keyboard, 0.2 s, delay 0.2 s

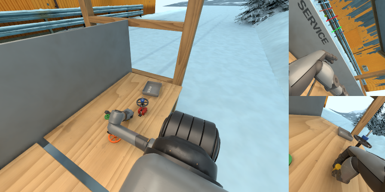R -133 683 537, -9 98 17, 54 -9 83, 7, tips 17 33 122, 24 55 124, 6 57 124, -14 43 56. L -577 77 -138, 18 -10 98, 93 -30 -20, 96, tips 17 13 122, 29 -106 123, 6 -107 125, -18 -107 121. Base. Head -62 41. Camera 706, 0 65 76, 100 0 0

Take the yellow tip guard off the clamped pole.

R> z5 thumb 0 -2 0 index 0 2 0 middle 0 2 0
